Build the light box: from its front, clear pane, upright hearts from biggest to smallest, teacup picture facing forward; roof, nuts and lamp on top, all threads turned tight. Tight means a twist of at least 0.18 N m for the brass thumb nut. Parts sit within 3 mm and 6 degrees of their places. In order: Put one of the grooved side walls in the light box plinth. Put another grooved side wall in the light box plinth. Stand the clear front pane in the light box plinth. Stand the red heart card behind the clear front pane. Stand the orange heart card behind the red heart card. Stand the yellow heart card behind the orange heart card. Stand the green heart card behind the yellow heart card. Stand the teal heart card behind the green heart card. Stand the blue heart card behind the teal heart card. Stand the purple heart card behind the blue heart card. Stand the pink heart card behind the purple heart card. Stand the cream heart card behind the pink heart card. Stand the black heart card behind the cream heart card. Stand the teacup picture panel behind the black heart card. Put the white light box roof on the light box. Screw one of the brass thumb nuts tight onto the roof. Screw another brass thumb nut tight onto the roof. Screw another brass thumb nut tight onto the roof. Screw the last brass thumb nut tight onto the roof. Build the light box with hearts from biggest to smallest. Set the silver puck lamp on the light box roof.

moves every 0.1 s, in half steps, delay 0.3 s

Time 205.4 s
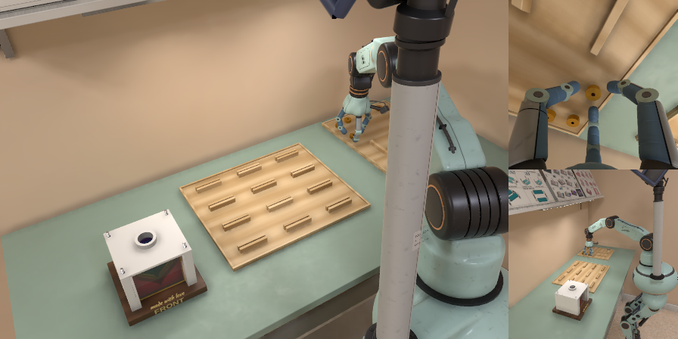C538 R580712559500600500413500451046t500469646i527516646m474516646e583612481

Rt500504500i497498500m504498500
Ri497498500m504498500
Rt500503501i497499501m503498501
Rt500504501i497499501m503498501
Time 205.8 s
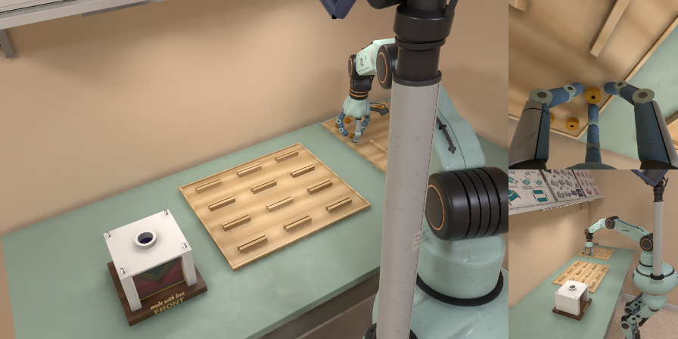C538 R580713559500600500413500451035t500475646i522513646m479512646e583613481

Rt500504500i497498500m504498500
Rt500505500i496498500m505497500
Rt500506500i496497500m505497500
Ri496498500m502499500
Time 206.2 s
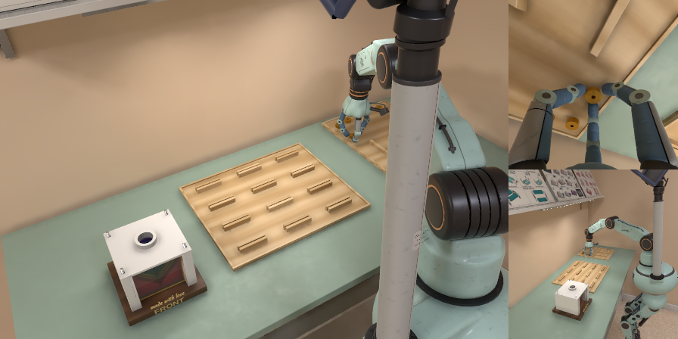C538 R580713559500600500413500451028t500478647i520512647m481511647e583613481

Rt500502499i498499499m503498498
Rt500505497i493496496m508495495
Rt500509495i488493494m513492493
Rt500510495i488493493m513492493
